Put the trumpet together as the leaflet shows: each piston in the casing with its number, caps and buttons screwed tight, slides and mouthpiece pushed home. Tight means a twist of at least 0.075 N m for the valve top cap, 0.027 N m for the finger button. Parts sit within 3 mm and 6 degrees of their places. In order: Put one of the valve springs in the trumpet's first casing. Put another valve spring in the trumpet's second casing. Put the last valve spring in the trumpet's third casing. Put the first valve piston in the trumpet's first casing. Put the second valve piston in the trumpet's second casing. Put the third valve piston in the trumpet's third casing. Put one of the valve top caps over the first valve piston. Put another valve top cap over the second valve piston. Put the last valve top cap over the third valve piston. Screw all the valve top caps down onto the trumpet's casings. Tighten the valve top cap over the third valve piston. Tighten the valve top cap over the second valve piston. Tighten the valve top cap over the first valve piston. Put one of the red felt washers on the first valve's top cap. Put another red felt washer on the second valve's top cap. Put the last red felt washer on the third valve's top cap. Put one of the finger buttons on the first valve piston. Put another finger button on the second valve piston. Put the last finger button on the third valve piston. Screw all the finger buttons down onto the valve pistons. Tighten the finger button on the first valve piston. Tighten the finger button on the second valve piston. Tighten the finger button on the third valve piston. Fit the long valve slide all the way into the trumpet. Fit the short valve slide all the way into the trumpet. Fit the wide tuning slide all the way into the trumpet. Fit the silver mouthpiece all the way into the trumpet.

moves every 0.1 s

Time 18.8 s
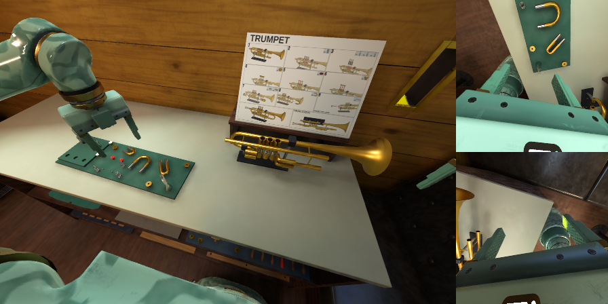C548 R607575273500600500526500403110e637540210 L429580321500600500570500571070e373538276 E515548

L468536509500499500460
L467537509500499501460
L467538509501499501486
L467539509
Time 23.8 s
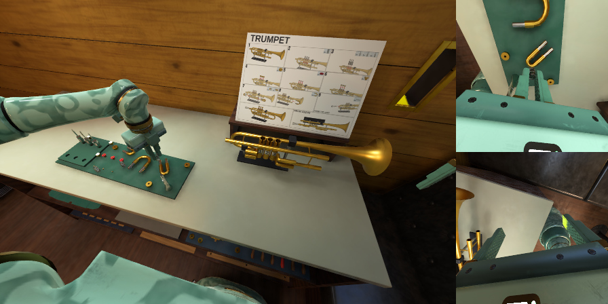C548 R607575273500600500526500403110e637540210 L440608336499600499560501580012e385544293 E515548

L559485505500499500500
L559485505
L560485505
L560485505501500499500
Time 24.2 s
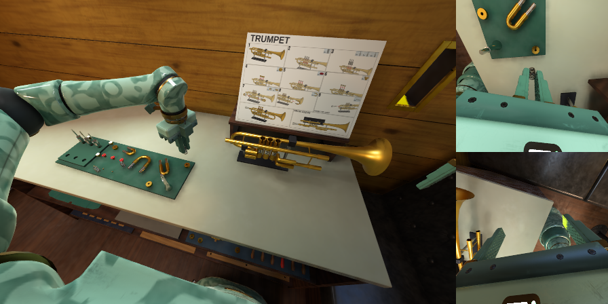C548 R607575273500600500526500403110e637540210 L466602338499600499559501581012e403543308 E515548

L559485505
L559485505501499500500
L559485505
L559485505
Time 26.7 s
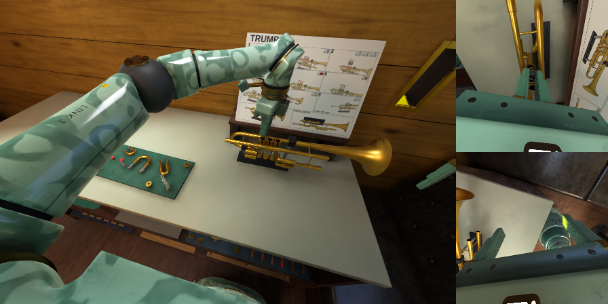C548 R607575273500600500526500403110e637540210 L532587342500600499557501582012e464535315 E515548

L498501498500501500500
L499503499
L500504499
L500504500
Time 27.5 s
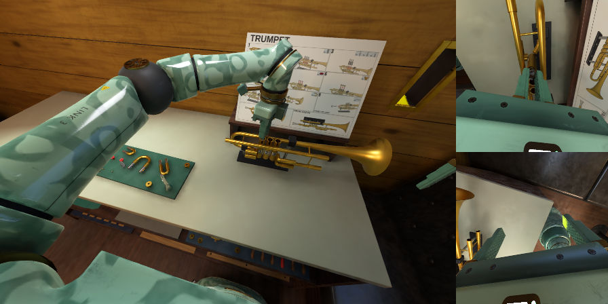C548 R607575273500600500526500403110e637540210 L532590342500600499558501582012e464536316 E515548

hold
L500499500
hold
hold
L500503499
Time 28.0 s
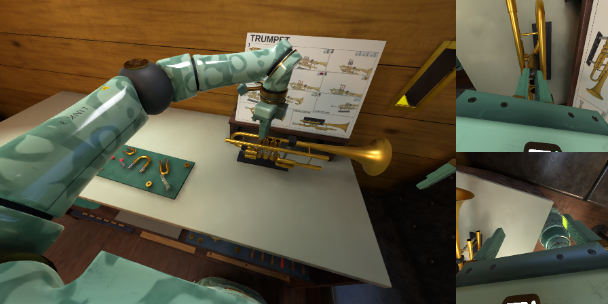C548 R607575273500600500526500403110e637540210 L532590342500600499558501582012e464536316 E515548

L500506499
hold
L499501500500500500510
hold
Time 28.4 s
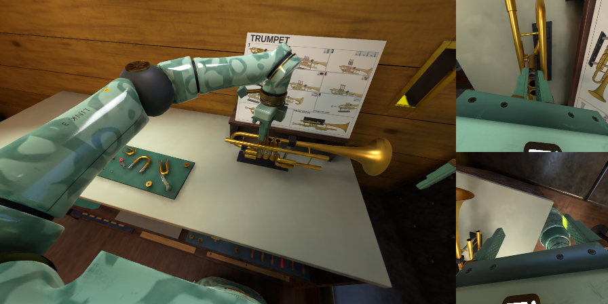C548 R607575273500600500526500403110e637540210 L532592342500600499558501582022e464537316 E515548

hold
hold
L500498500
L500489500e499497499
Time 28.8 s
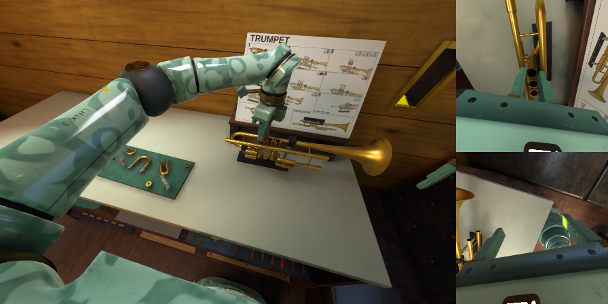C548 R607575273500600500526500403110e637540210 L532591342500600499558501582022e464537316 E515548

L496480499e497492501
L476487499
L455499499500499500500
L442508500
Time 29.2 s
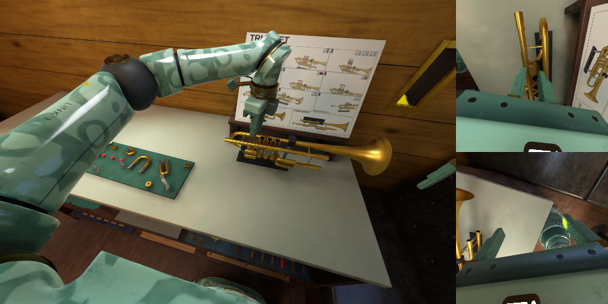C548 R607575273500600500526500403110e637540210 L525586342500600500558500582022e453535318 E515548

L438512499
L437514498
L437515498e441511492
L437516498499499501500
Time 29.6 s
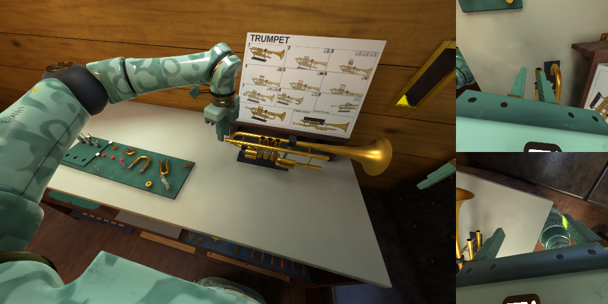C548 R607575273500600500526500403110e637540210 L496592342500600500557500582022e426539317 E515548

L437515499
L437515499499499500500
L437515498
L438515498
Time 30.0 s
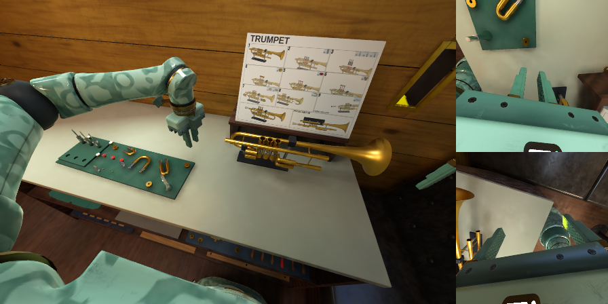C548 R607575273500600500526500403110e637540210 L469599342501600500556500583022e403542308 E515548

L438514498
L438514499
L438514499500499501500
L438514499
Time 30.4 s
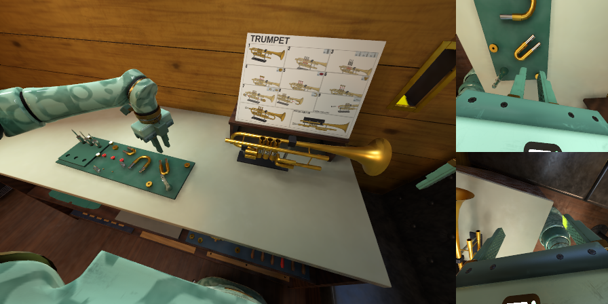C548 R607575273500600500526500403110e637540210 L446605342501600500556500583022e387543295 E515548

L438514499500499500500
L438514499
L439513499
L439514499500499501500
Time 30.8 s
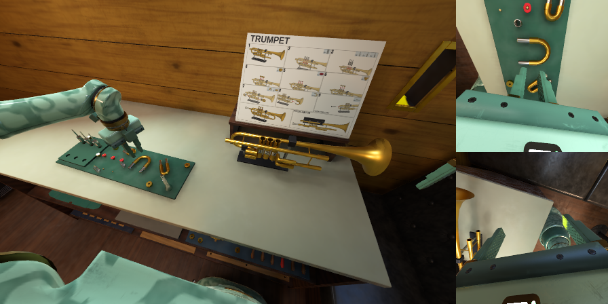C548 R607575273500600500526500403110e638540210 L419611342501600500555500584022e376544282 E515548

L443514499
L460516499
L478517500
L491511500
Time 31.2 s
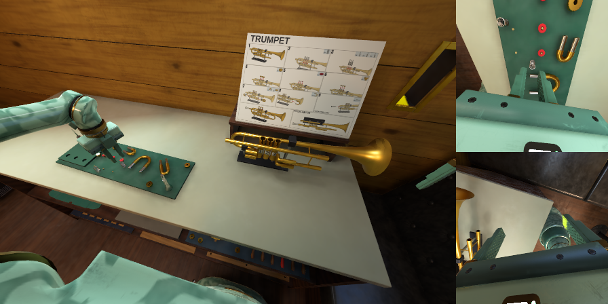C548 R607575273500600500526500403110e638540210 L397619343500600500554500584022e373544276 E515548

hold
hold
hold
hold
L501500500
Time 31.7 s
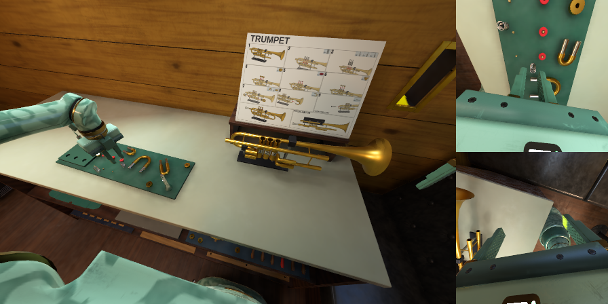C548 R607575273500600500526500403110e637540210 L397620343500600500554500584022e373544276 E515548

L502499500
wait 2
L500500499
hold
L500503500
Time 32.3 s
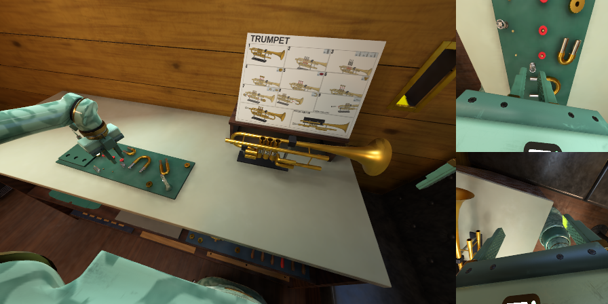C548 R607575273500600500526500403110e637540210 L397620342500600500554500584022e373544276 E515548

L500509500501500499500
L500513500
L499511501
L500509500
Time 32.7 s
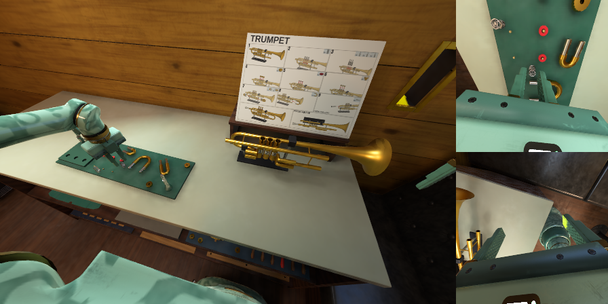C548 R607575273500600500526500403110e638540210 L397624343501600501554499584022e374545277 E515548

L500508500
L500506500
hold
L500500500500501500487
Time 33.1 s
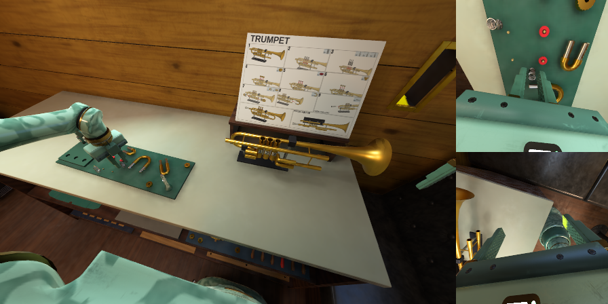C548 R607575273500600500526500403110e637540210 L397627343501600500554499584022e374546278 E515548

hold
hold
hold
L502494499
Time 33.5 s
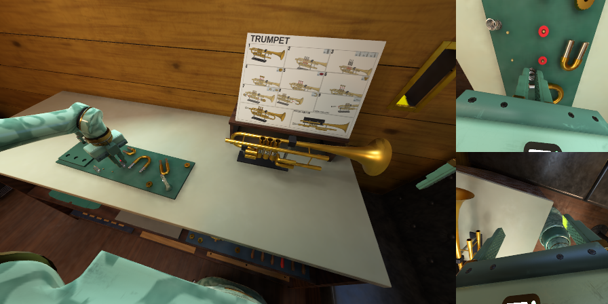C548 R607575273500600500526500403110e637540210 L397627343501600500555499584012e374546278 E515548

L506485499500500500496
L521479499500499500500
L541479500
L556480500
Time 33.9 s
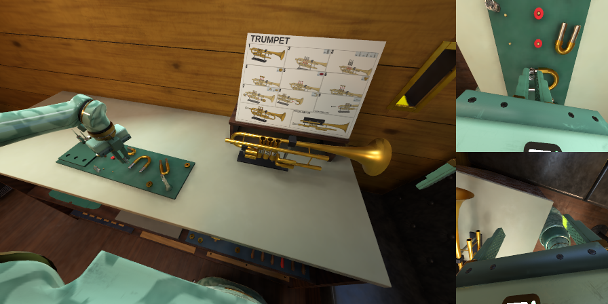C548 R607575273500600500526500403110e638540211 L407620343501600501554499584012e375545279 E515548

L563481500
L563482499
L564481499500499500500e523497531
L564481499
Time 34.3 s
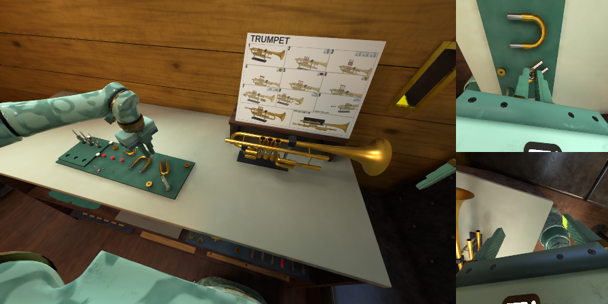C548 R607575273500600500526500403110e638540210 L434611342500600501553499585012e383545290 E515548

L564481500
L564481500
L564481499
L564481499500499499500
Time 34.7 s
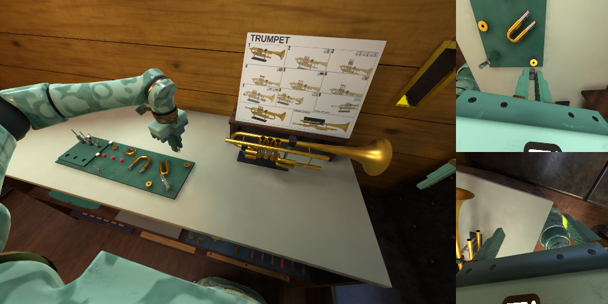C548 R607575273500600500526500403110e638540210 L462603341500600501553500585012e398543305 E515548

L563481499
L564481499
L564481499500500500500
L563481500500499500500
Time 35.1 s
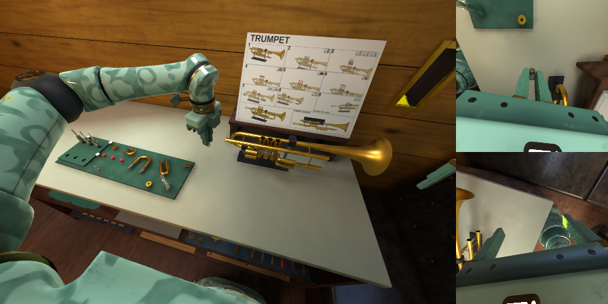C548 R607575273500600500526500403110e637540210 L489595341500600500552500585012e420540315 E515548

L564481500
L563481500
L563481499
L563481499501499499500
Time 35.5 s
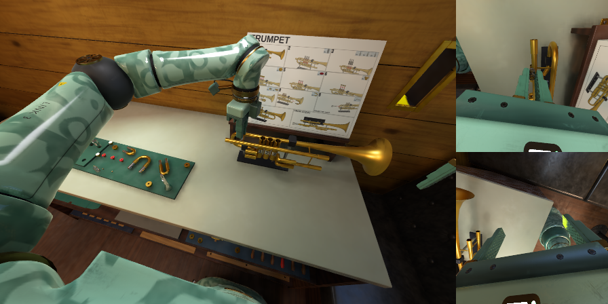C548 R607575273500600500526500403110e637540210 L513588340500600499551501586012e447535318 E515548

L562483500
L550492500
L528509500
L509515501
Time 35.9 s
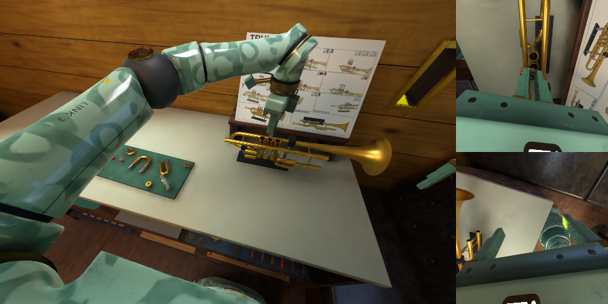C548 R606575273500600500526500403110e637540211 L537584339500600499551501586012e469532314 E515548

L500510502
hold
hold
hold
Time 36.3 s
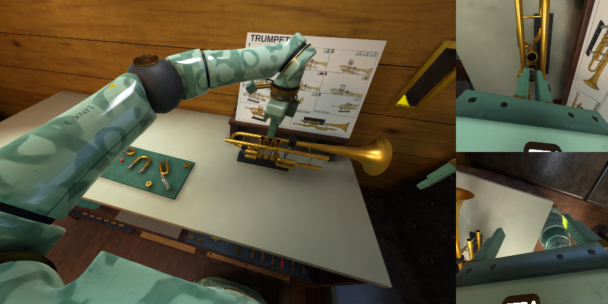C548 R607575273500600500526500403110e637540210 L538587340500600500551500586012e469534314 E515548

L500500500
L500501500
L500502500
L500503500
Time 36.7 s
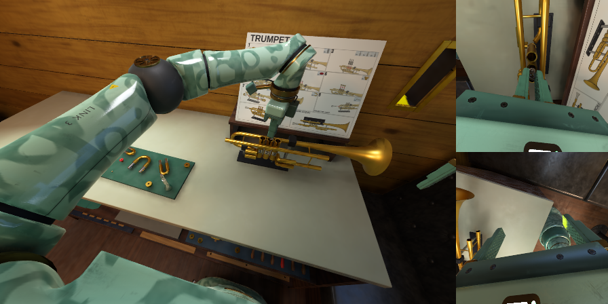C548 R607575273500600500526500403110e637540210 L538587340500600500551500586012e470534313 E515548

L500503499
L499504499
L499504500
L500504500
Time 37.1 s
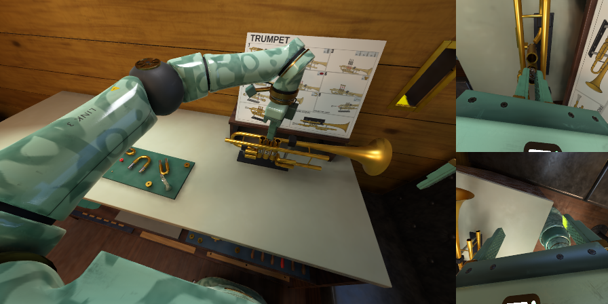C548 R607575273500600500526500403110e637540210 L538589340500600500551500586012e469535314 E515548

Le500506500
hold
hold
hold
hold
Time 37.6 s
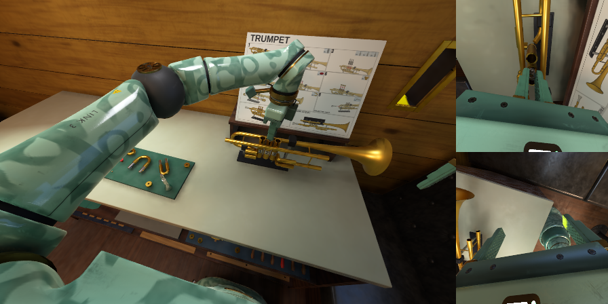C548 R607575273500600500526500403110e637540210 L538590340501600500551500586012e470537314 E515548

L499503500
L499506500
L500505499
L500501499500500500510
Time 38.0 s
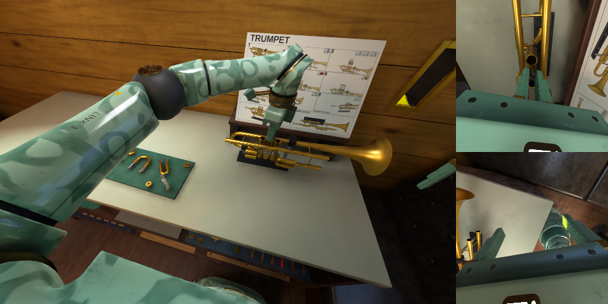C548 R607575273500600500526500403110e637540210 L538592340501600500551500586012e470538314 E515548

hold
hold
hold
L500498500
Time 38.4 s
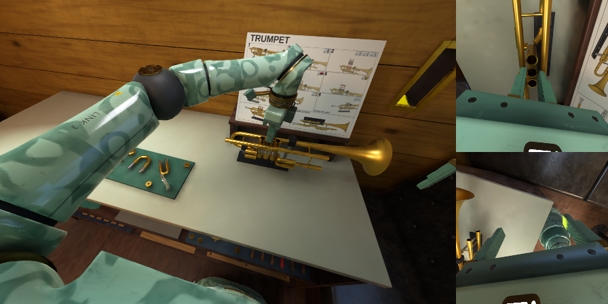C548 R607575273500600500526500403110e637540210 L538591340500600500551500586022e470538314 E515548

L500489500
L496480499
L476485498
L454497498
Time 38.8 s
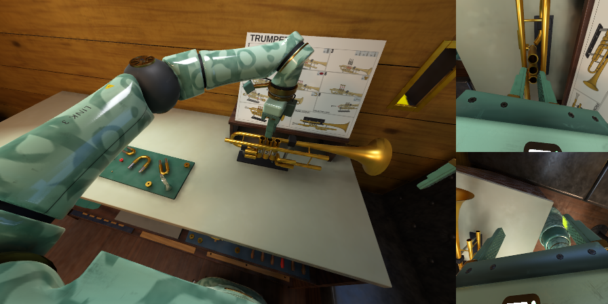C548 R607575273500600500526500403110e637540210 L536586340500600500551500586022e465534315 E515548

L440507499
L437511498499499500500
L437512497
L437512497e440510496
